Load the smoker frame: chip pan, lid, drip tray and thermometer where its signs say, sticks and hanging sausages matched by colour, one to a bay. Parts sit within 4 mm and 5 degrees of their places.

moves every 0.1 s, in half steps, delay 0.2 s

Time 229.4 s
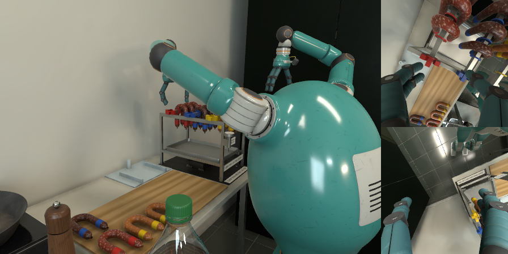C513 R604523561500600500417500444126t500425646i512574647m488574647e673496560 L485541552517598509598484487081t500550645i512451647m488452647e478493473

L485552411470476491500
L486556410470476494500
L487558408472476495500e473512450
L487560408474476495500e474512448
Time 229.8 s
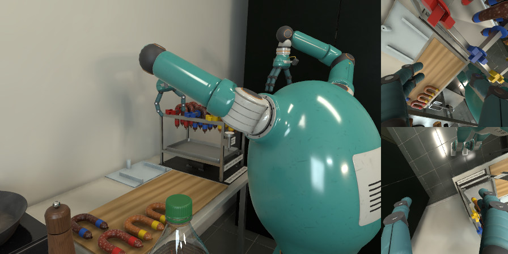C513 R604523561500600500417500444126t500425646i512574647m488574647e673496560 L482550533524597491597477509081t500550645i512451647m488452647e471496464

L489562410474476498500e476516450
L489566410474474498500e479516453
L489564410476476499500e480518448
L489564410477476501500e482520450
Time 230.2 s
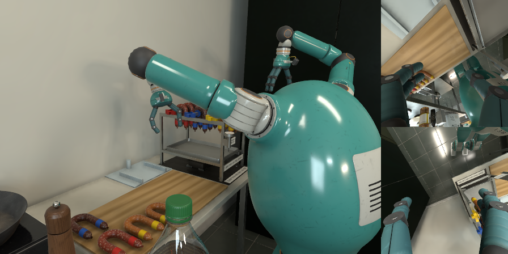C513 R604523561500600500417500444126t500425646i512574647m488574647e673496560 L479563513530593477592478531081t500550645i512451647m488452647e465499452

L489562410479476502500
L489564410480476503500
L489564410480474503500
L489566410482474505500
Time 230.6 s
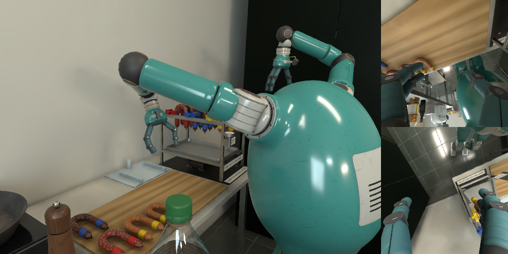C513 R604523561500600500417500444126t500425646i512574647m488574647e673496560 L477577493535588467585486551081t500550645i512451647m488452647e461503441

L489566410482476505500
L489564410483476506500
L489562413486474506500
L491558420487476505500
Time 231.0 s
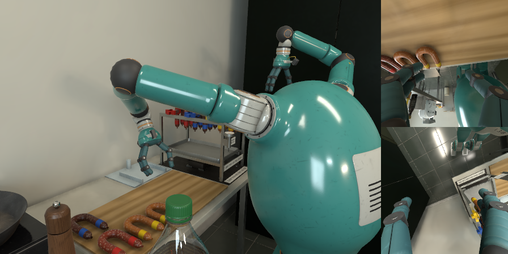C513 R604523561500600500417500444126t500425646i512574647m488574647e673496560 L475591473539584462573497568081t500550645i512451647m488452647e459508429

L494544439490482505500e501508473
L496528461494490503500
L497510483497496500500
L498502496
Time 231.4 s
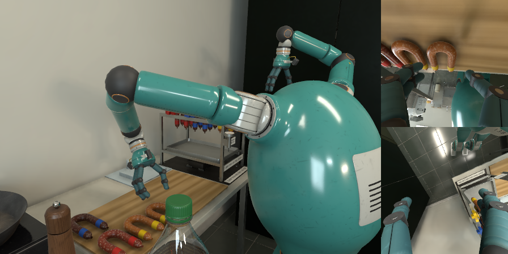C513 R604523560500600500417500444126t500425646i512574647m488574647e673496560 L473603456543582461560506579081t500550645i512451647m488452647e459511420

hold
hold
hold
L503508500
L504520498499498501500
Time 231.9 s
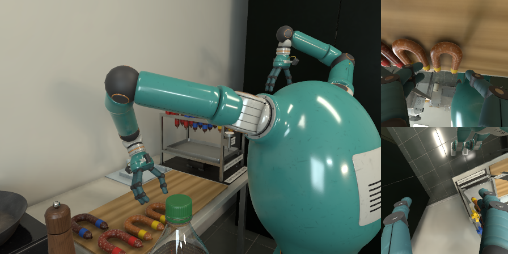C513 R604523561500600500417500444126t500425646i512574647m488574647e672496560 L473605454543581461559507580081t500550645i512451647m488452647e459511419

L506532497
L506538497
L503538497
L501534499
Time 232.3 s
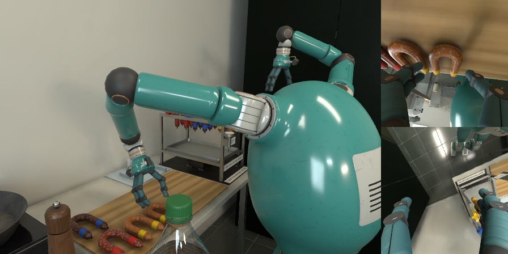C513 R604523561500600500417500444126t500425646i512574647m488574647e672496560 L474609453543581461558508581081t500550645i512451647m488452647e458513420

L501526499
L501516499e497516500
L500506500
hold
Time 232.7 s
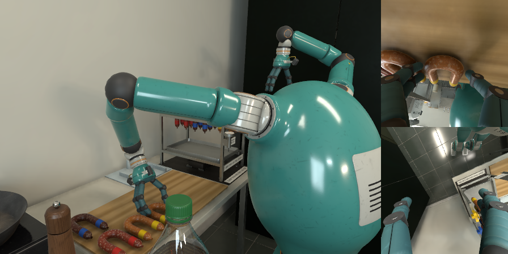C513 R604523561500600500417500444126t500425646i512574647m488574647e672496560 L475616453543581461558508581081t500550645i512451647m488452647e457516424

hold
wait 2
Lt500496500i500505500m500505500
hold
Li500505500m500505500
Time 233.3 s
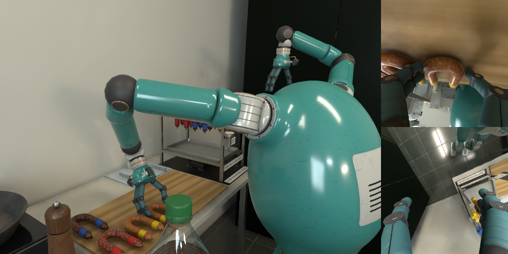C513 R604523561500600500417500444126t500425646i512574647m488574647e672496560 L475616453544581461558508581081t500549645i512451647m488452647e457517423

Lt500496501i500505500m500505500
Li500505500m500501500
Lt500500501i500500499
Lt500493500i500504500m500505500
Lt500486499i500509499m500511499
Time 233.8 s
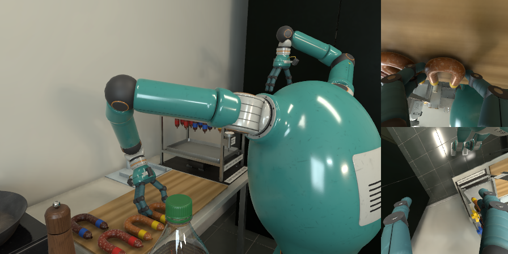C513 R604523561500600500417500444126t500425646i512574647m488574647e672496560 L475616453544581461558507581074t500548646i512457647m488457647e457517423

Lt500480498i500514499m500514499
hold
L499500499502500504500t500479497i500515498m500515498
L497496500503500508500
L496490502509500514500i500515498
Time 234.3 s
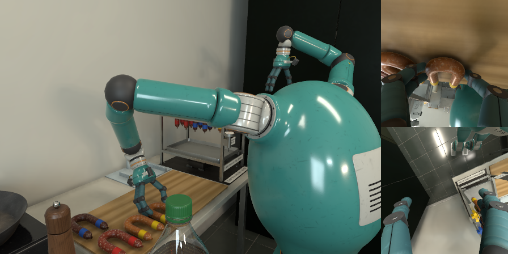C513 R604523561500600500417500444126t500425646i512574647m488574647e672496560 L475616453544581461558508581069t500545645i512459646m488459647e457517423

L493480504515500522500i500516498m500514498
L489474509518500528500
L483474512521500531500
L479474513521500531500
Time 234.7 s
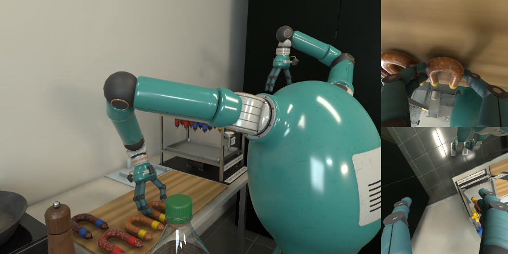C513 R604523561500600500417500444126t500425646i512574647m488574647e672496560 L473614454534588467557509582066t500543645i512460646m488461646e459514417

L476474516521500531500
L474476519521502531500
L472478521521502531500
L468466528518500525500
